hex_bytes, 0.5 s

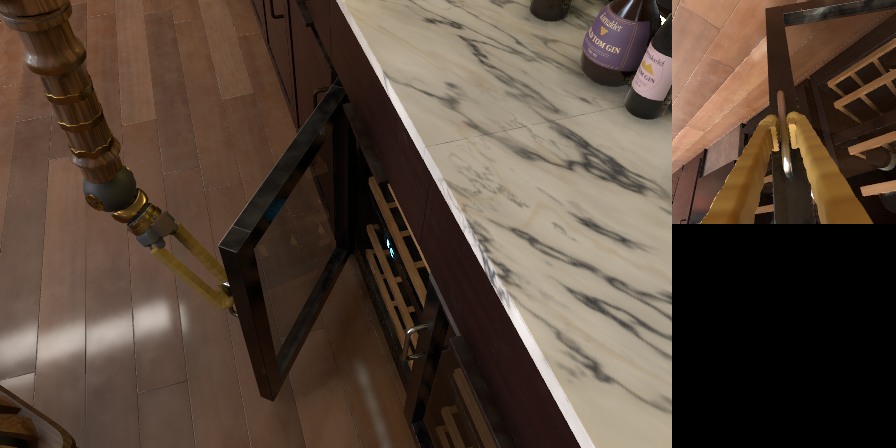R -246 1017 659, 61 74 -28, 41 1 91, 9. Camera 1530, -1 77 64, 100 1 0

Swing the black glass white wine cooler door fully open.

9CA8456618D08078D4FF3
